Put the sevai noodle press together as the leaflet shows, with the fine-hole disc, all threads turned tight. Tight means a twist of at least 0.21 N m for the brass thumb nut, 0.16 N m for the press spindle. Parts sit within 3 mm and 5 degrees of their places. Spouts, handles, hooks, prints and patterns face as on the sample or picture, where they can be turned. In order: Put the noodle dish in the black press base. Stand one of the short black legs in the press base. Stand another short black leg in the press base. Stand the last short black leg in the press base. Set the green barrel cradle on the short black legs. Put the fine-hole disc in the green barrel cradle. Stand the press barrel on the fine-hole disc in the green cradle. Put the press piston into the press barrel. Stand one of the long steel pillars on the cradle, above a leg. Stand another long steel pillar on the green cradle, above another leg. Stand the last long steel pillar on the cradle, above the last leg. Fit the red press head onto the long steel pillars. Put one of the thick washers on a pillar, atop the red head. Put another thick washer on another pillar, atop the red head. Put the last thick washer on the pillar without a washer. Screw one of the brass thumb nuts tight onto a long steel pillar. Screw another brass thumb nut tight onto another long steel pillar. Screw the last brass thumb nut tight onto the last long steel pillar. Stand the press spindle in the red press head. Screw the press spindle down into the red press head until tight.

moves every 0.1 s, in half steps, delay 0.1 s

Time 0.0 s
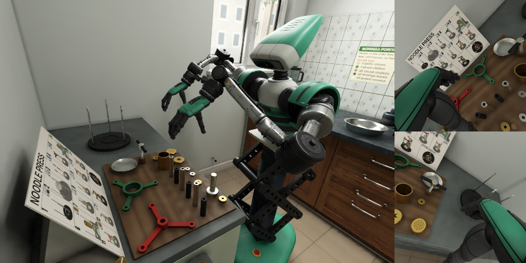C523 R473575495500600500406500467096t515488623i521606624m504606625r487607622l472604602e537513578 L495571406501600499594499534096t515512623i521394624m504394625r487393622l472396602e573563362

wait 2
Ri501500500r500489501l500498501
Ri502500500m501500500r500458494l502476507
Ri502500500m502500500r502437467l506446496
Rm502500500r503451448l507440468
Rl505463455
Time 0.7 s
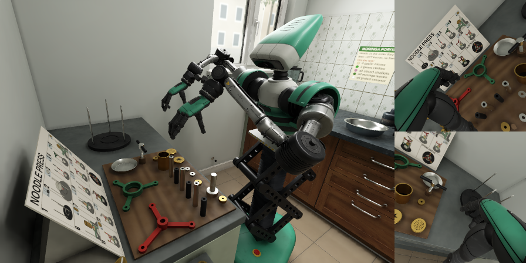C523 R473575495500600500406500467096t515488623i523605624m505606625r489549601l476561605e537513578 L495571406501600500594499534096t515512623i521394624m504394625r487393622l472396602e573563362

Rl501490465
Rl500500486
Ri500498501r500500495l500501494
R500488500t500506501i500491501m500494500 L510496493500502500500
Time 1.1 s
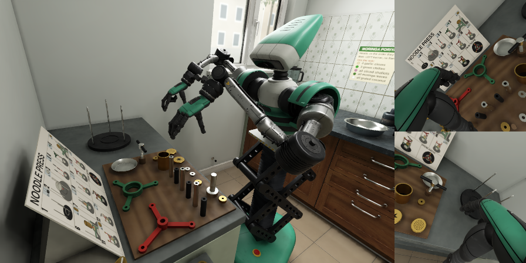C523 R473575495500600500406500467096t515488623i523605624m506606625r490540570l478538562e537513578 L495571406501600500594499534096t515512623i521394624m504394625r487393622l472396602e573563362

R500470500t500511501i500486501m500488500 L527492482500506500500
R502444499t500512501i501488500m500488500 L551486463500510500500
R504424498t500513500i501490500m500488500 L573482447500516500500
R502424499t500512500i500489500m500488500 L586478437500518500500
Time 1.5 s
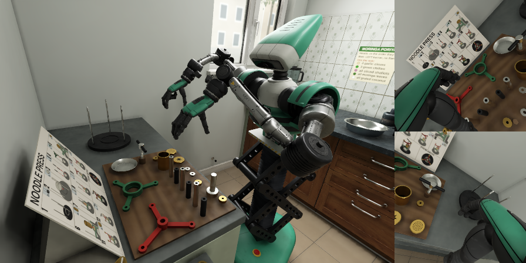C523 R473568495500600500406500467078t515500624i524591626m506594625r490540566l479539560e538511578 L502569401501600499596500529096t515512623i521394624m504394625r487393622l472396602e582563357

R502438499t500513500i500489500m500488500 L592478435500520500500
R500462500t500513500i500489500m500488500 L592478435500520500500
Rt500511500i500488500m500488500 L591478433499520498500
Rt500510500i500487500m500488500 L586478437501518497500
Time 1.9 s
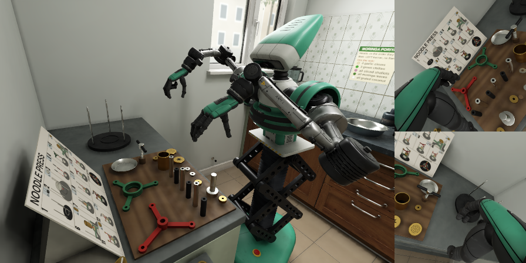C523 R473557494500600500406500467047t515516624i524577626m506579625r490540566l479539560e540509577 L519565388500600499599500516096t515512623i521394624m504394625r487393622l472396602e608559349

R501500502t500509500i500494500m500489500 L580480442502516499500
Rt500508500i500495500m500495500 L574480449500516500500
Rt500503500m500496500 L577480447499516498500e655374551
Rt500499500m500499500 L583476440499516498500e636400568
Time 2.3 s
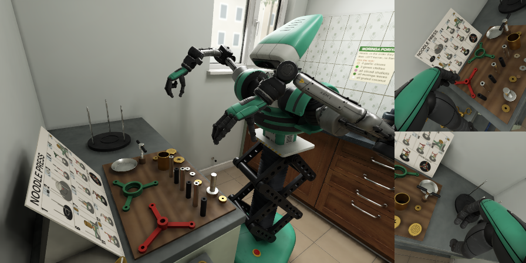C523 R473557494500600500406500467026t515526624i524566626m506567625r490540566l479539560e540509577 L535562376501600499600499504096t515512623i521394624m504394625r487393622l472396602e638538353

Rt500504499i500497499m500496499r500500499l500500499 L588474432503516501500
Rt500502500i500500499m500499500r500501500l501500500 L590476431503518501500
Rt500502500i500501500 L591480433500518500500
L586484437500518500500
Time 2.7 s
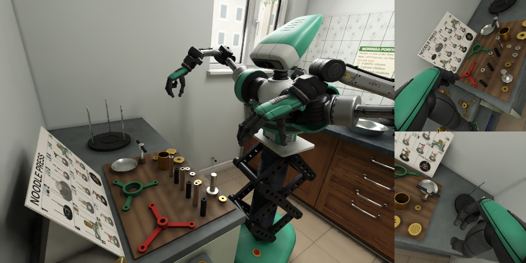C523 R473557495500600500406500467021t515528624i524564625m506564625r490540566l479539559e540509577 L550557365500600500600500493096t515512623i521394624m504394625r487393622l472396602e655530364

L570492450500516500500
L550498463499512498500
L526502480
hold
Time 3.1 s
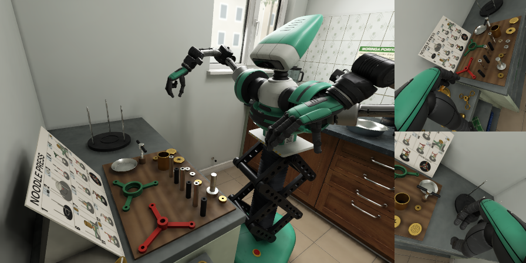C523 R474557495500600500406500467022t515528624i524566625m506565625r490541566l479539560e540509577 L565555354500600500598500482096t515512623i521394624m504394625r487393622l472396602e665531372

hold
hold
L501500502 B500499502
B502495511
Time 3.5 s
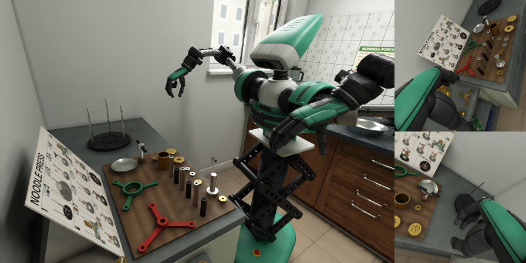C523 R473557495500600500406500467022t515528624i524566625m506565625r490541566l479539560e540509577 L565556354501600500598499482096t515512623i521394624m504394625r487393622l472396602e665531372

B504490524
B507483539
B509478552
B512473563
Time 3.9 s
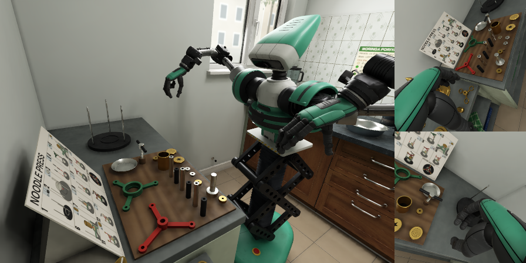C523 R470557488500600500409500460022t515528624i524566625m506565625r490541566l479539560e526509575 L572556354501600500599499490096t515512623i521394624m504394625r487393622l472396602e670531383

B513470571
B514468577
B515467582
B516466583
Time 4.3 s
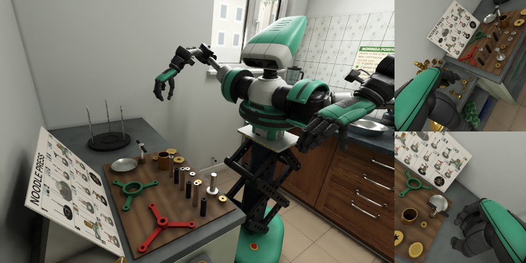C523 R461557470500600500418500442022t515528624i524566625m506565625r490541566l479539560e498509566 L588556360501600500600499510096t515512623i521394624m504394625r487393622l472396602e679531408

B515466580
B514468575
B513472568
B511476559
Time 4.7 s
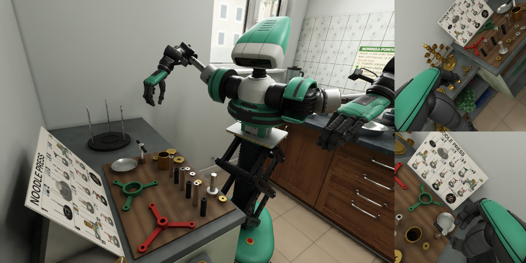C523 R455557451500600500431500427022t515528624i524566625m506565625r490541566l479539560e477509555 L601555368501600500596499529096t515512623i521394624m504394625r487393622l472396602e682531428

B508481547
B505486534
B503492520
hold
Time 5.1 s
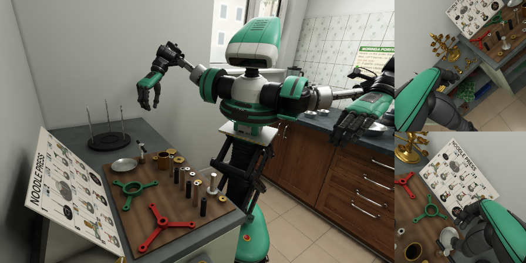C523 R454557436500600500443500418022t515528624i524566625m506565625r490541566l479539560e460509541 L611556375501600500590499543096t515512623i521394624m504394625r487393622l472396602e682531447

hold
hold
hold
hold
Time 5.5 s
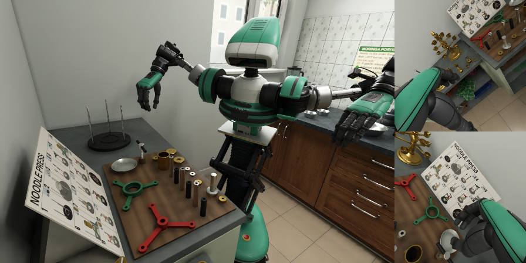C523 R455557435500600500443500418022t515528624i524566625m506565625r490541566l479539560e460509541 L612556375501600500590499543096t515512623i521394624m504394625r487393622l472396602e682531447

hold
R489506505498494501500
R476516510496486502500
R460542517494476502500
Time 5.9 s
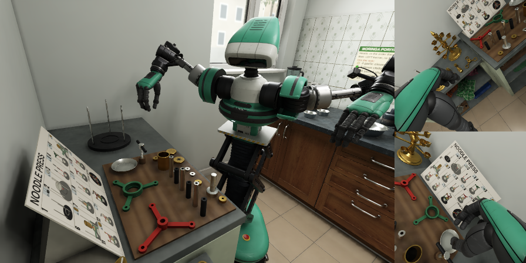C523 R453558436499600500445499416022t515528624i524566625m506565625r490541566l479539560e459512543 L612556375501600500590499543096t515512623i521394624m504394625r487393622l472396602e682531447

R445566524493468503500
R438586527493464503500
R435592526491464504500
R437594525491464504500
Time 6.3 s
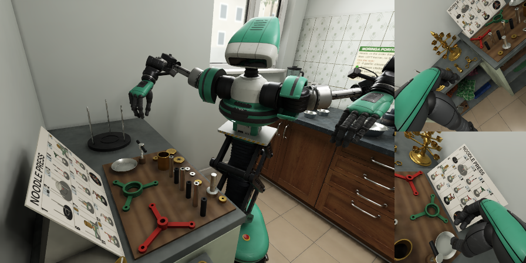C523 R444569440498600496462495408022t515528624i524566625m506565625r490541566l479539560e455527550 L612556375501600500590499543096t515512623i521394624m504394625r487393622l472396602e682531447

R439594524491464504500
R439596526493464503500
R441596525492466501500
R446600521492466501500
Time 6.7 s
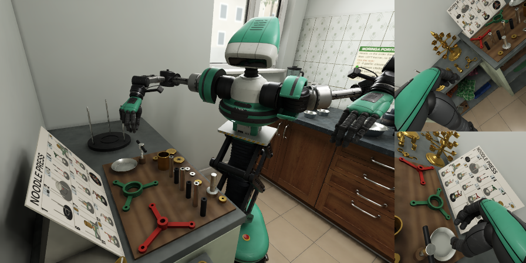C523 R430591445499599489489489401022t515528624i524566625m506565625r490541566l479539560e455551556 L612556375501600500590499543096t515512623i521394624m504394625r487393622l472396602e682531447

R451602519492470501500e490450482
R459602516494478501500e483434466 Le500500500
R468600512496484500500
R485584504496490502500
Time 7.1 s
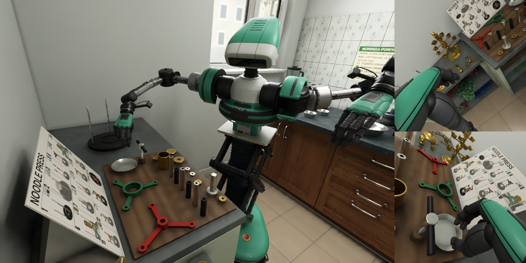C523 R421611449502599484506484401022t515528624i524566625m506565625r490541566l479539560e453542550 L612556375501600500590499543096t515512623i521394624m504394625r487393622l472396602e682531447

R494564501
R500532500
hold
hold
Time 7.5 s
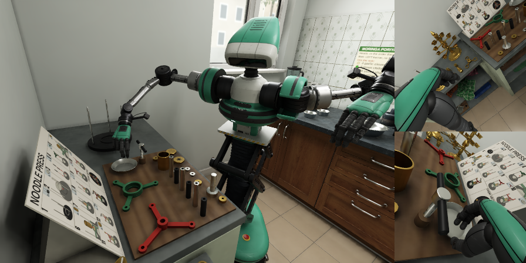C523 R420622450501599483510483402022t515528624i524566625m506565625r490541566l479539560e451542546 L612556375501600500590499543096t515512623i521394624m504394625r487393622l472396602e682531447

hold
hold
R502514499
R501528497t500502500i500497500m500497500
